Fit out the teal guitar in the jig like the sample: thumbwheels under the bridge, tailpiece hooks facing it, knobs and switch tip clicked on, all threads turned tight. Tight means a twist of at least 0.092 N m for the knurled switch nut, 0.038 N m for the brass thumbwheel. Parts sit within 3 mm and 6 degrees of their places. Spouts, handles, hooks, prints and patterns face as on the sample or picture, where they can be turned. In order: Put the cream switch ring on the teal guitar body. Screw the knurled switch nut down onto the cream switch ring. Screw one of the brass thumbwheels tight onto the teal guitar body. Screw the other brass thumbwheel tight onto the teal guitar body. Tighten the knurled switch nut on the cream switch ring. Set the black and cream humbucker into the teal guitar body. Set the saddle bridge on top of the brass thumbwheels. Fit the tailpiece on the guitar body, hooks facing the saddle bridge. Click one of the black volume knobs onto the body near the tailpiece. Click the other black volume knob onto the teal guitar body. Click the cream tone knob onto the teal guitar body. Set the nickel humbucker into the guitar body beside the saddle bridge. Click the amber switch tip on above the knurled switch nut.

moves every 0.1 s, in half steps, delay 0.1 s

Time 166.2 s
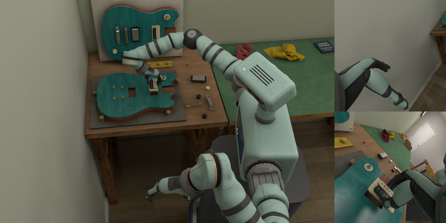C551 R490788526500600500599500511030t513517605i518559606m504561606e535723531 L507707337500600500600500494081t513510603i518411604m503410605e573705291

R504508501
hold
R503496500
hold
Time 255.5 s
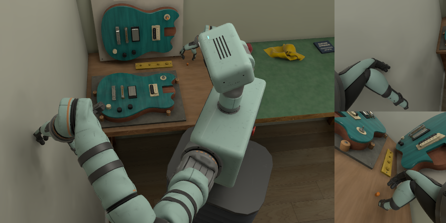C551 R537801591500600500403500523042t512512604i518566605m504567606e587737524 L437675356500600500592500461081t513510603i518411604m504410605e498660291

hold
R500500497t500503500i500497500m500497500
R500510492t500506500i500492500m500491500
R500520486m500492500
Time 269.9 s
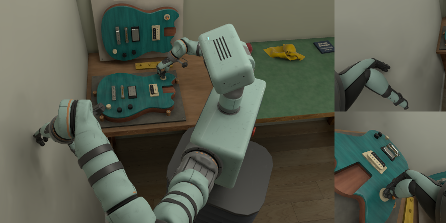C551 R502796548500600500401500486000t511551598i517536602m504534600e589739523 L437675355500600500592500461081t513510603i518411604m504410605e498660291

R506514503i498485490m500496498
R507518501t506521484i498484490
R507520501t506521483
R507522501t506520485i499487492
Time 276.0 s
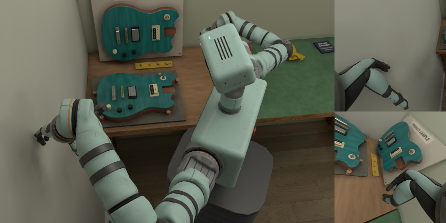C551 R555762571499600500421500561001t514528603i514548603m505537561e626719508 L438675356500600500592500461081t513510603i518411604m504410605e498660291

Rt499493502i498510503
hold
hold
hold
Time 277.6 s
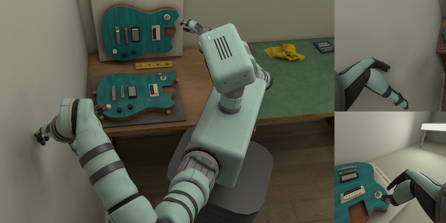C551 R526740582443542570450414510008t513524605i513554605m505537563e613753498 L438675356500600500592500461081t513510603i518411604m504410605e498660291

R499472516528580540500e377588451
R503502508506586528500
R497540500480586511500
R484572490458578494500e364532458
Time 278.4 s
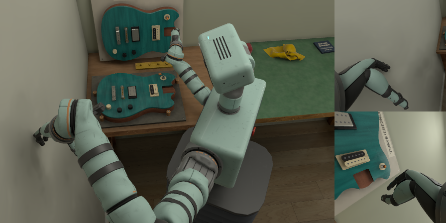C551 R519759579534558574479428566008t513524605i513554605m505537563e559776481 L437675356500600500592500461081t513510603i518411604m504410605e498660291

R422554422431494453500e412480477
R428536422439484456500e426478480
R441522429450480462500e441480480
R455510443462480470500e455482483
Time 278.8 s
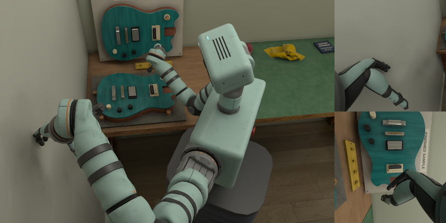C551 R502771561554571545457478587008t513524605i513554605m505537563e540772476 L437675356500600500592500461081t513510603i518411604m504410605e498660291

R470504459473486479500e467486490
R484500476486492489500
R496498493494496497500
hold
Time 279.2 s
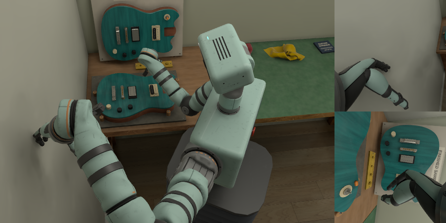C551 R496772553560570538446500584008t513524605i513554605m505537563e533769473 L437675355500600500592500461081t513510603i518411604m504410605e498660291

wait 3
R504498501
hold
R504498501
hold
hold
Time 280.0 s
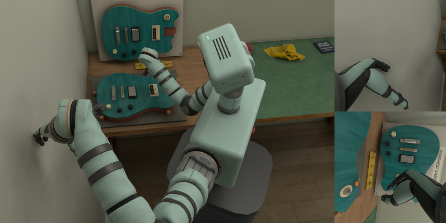C551 R496772554559571538446500584008t513524605i513554605m505537563e533769473 L437675355500600500592500461081t513510603i518411604m504410605e498660291

R503518500e513506507
R503540500499500499500e528512514
R504554501e537514520
R504562501e541512521
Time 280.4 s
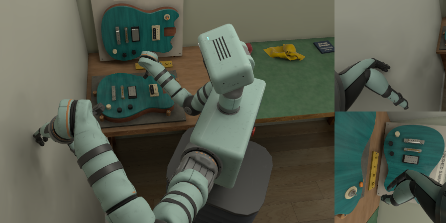C551 R496778553560570538446500584008t513524605i513554605m505537563e536770475 L437675355500600500592500461081t513510603i518411604m504410605e498660291

R503558500e537508523
R503546500e528504520
R503524500e514502511
hold
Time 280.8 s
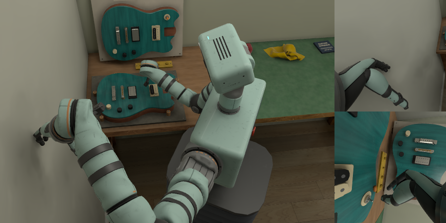C551 R497790554560570538447501585008t513524605i513554605m505537563e544772479 L437675356500600500592500461081t513510603i518411604m504410605e498660291

R503498500
hold
R501498501500502500500
R501502504500508500500e492494508
R503506506501516501500e489492514
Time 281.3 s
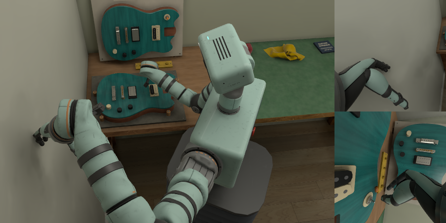C551 R497790554560570537447501585008t513524605i513554605m505537563e544772480 L437675355500600500592500461081t513510603i518411604m504410605e498660291

R503508506501518501500
R501508504500516500500
R501512501
R501516499
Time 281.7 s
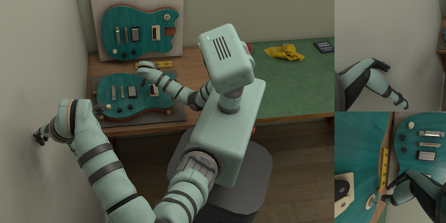C551 R497793555564570530458500591008t513524605i513554605m505537563e541770482 L437675356500600500592500461081t513510603i518411604m504410605e498660291

R503516500
R503516500
hold
R501502501
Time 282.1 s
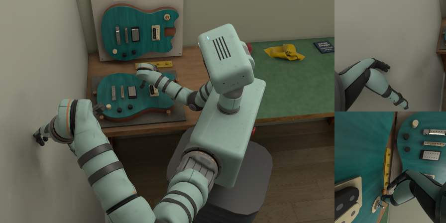C551 R497797554565570530458500591008t513524605i513554605m505537563e541770482 L437675355500600500592500461081t513510603i518411604m504410605e498660291

R501498501
hold
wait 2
R503500500t500506500i501496501
R503504500
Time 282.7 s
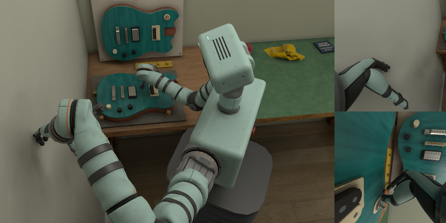C551 R497797554565570530458500591008t513524605i513554605m505537563e541770482 L437675356500600500592500461081t513510603i518411604m504410605e498660291

Rt500506500i500495500
Rt501507500i500493500
Rt501506499i500493499
Rt501502499i501495499
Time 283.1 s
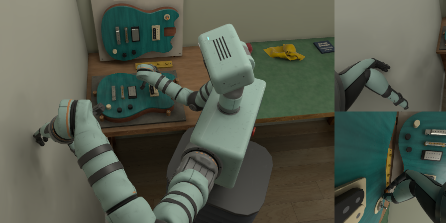C551 R497798554565570530458500591001t512530605i513550606m505537563e541770482 L437675355500600500592500461081t513510603i518411604m504410605e498660291

Rt501506498i501493497m500500499
Rt502508497i502491496m500500497
hold
Rt501509497i501491497m500500497
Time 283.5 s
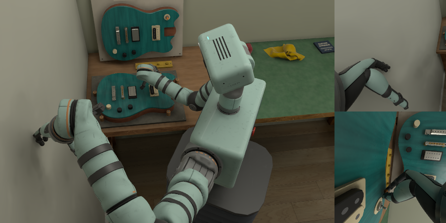C551 R497798555565570530458500591000t512531605i513549606m505537562e541770482 L437675356500600500592500461081t513510603i518411604m504410605e498660291

R501498499m500500497
R501494499t501508498
R501490501
R501488501t501506498i501494498m500500497
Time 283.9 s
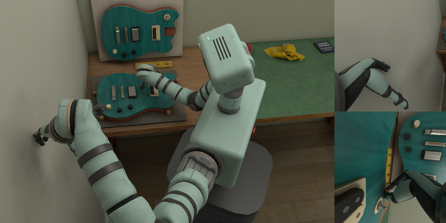C551 R497797554565570530458500591000t512531604i513548606m505537558e541771482 L437675356500600500592500461081t513510603i518411604m504410605e498660291

R503486500t501505499i501495499m500500498
R503486500m500500499
R503486500500502500500
R503490500t501506498m500500501
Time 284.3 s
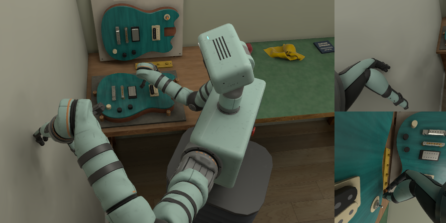C551 R497795554564571529458500591000t512531605i513549606m505537556e540770481 L437675356500600500592500461081t513510603i518411604m504410605e498660291

hold
hold
R503472500500500506500
R504446501497502511500
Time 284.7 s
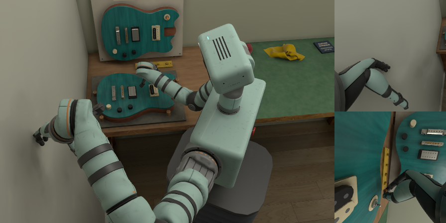C551 R497794554565570529459500591000t512531605i514549606m505537557e540770481 L437675356500600500592500461081t513510603i518411604m504410605e498660291

R514442506494504520500e503500503
R524450510494504528500
R534468517492504531500i501493498e524506507
R541486521490506533500t502507498i501492497e537508514
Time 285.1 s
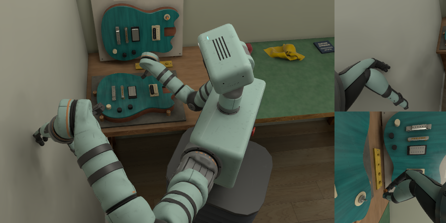C551 R499783555554580525461497592000t512531605i514549606m505537557e541771481 L437675355500600500592500461081t513510603i518411604m504410605e498660291

R545494523492506534500m500500499e545510517
R545496523490506535500t502505499i501494498e547510515
R545496523489506534500t501505499e541508510
R545496523490506533500m500500501
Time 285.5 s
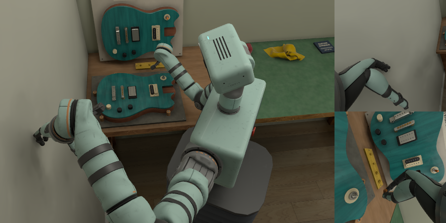C551 R507782560532593517466494594000t513531605i513548606m505537556e550773484 L437675356500600500592500461081t513510603i518411604m504410605e498660291

R545496523492506534500t500506498
R544496521490504535500
R547498521492504534500
R547498521492506534500
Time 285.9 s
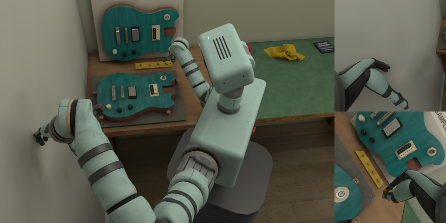C551 R516782564506599509471493596000t512531605i514548606m505537557e557774485 L437675356500600500592500461081t513510603i518411604m504410605e498660291

R547498521489506534500
R545498523489506534500
R544500521492506534500
R544500521492504534500
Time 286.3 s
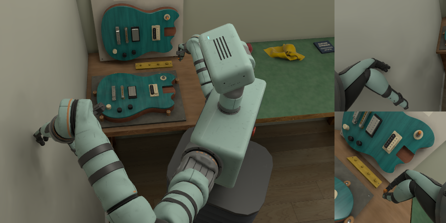C551 R525782569480598502478494597000t512531605i514548606m505537557e563775485 L437675356500600500592500461081t513510603i518411604m504410605e498660291

R544500521490504533500
R541502518490506533500
R537506517492506534500
R534514517492506534500
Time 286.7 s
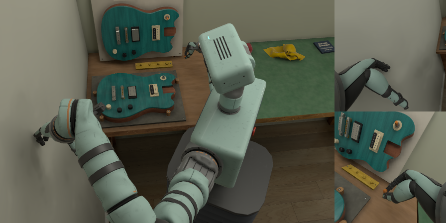C551 R533782573456590496483495598000t512531605i514548606m505537557e569774486 L437675356500600500592500461081t513510603i518411604m504410605e498660291

R534528517492504531500
R534546514492504525500
R524572510493504518500t502506498
R510590504496502513500e493504493
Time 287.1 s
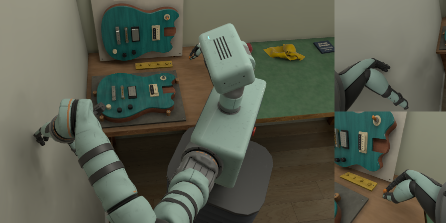C551 R540789577436576493487498599000t512531605i514548606m505537557e574774486 L437675356500600500592500461081t513510603i518411604m504410605e498660291

R503584500497502508500e487502496
R500566500497502506500t502507498i501493498
R500538500m500500499
R501510499500500500500t501508498i501492497m500500498
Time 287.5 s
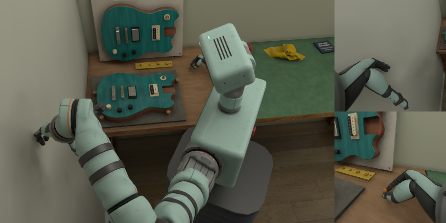C551 R541807577429570491488501599000t513531604i514548606m505537557e572775486 L437675356500600500592500461081t513510603i518411604m504410605e498660291

Rt501507498
Rt500505499i500494498m500500499
Rt501505499m500500501
Ri501495499
